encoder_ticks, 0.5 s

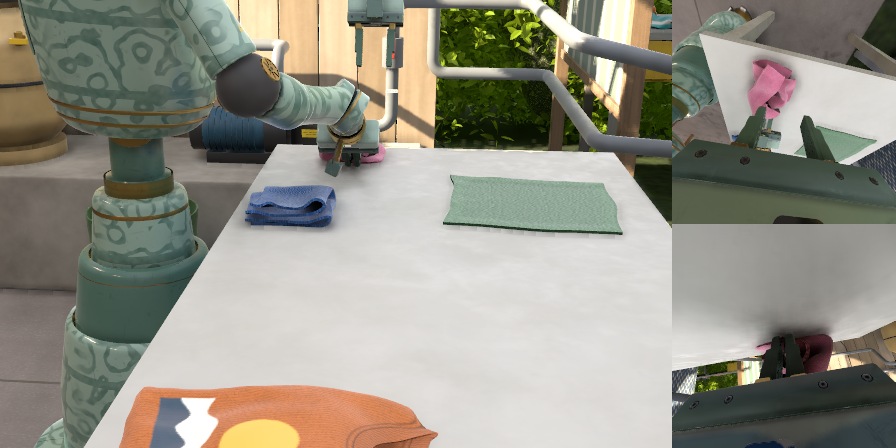R joints 34 23 -69 86 73 -39 -26, 402 39 816, 17 74 -65, -98 22 -2, 6. L joints 73 47 -80 96 118 -89 -31, 463 183 982, -7 -33 -94, 98 -22 0, 49. Torso joints 406. Base. Camera 189 -1631 1269, 10 94 -33, 99 -11 0
2431,2311,1265,3025,2879,1599,1749,6,2876,2578,1141,3141,3387,1036,1698,49,406,0,0,2048

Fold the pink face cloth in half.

2432,2371,1273,3097,2889,1579,1774,6,2876,2578,1141,3141,3387,1036,1698,49,406,0,0,2048
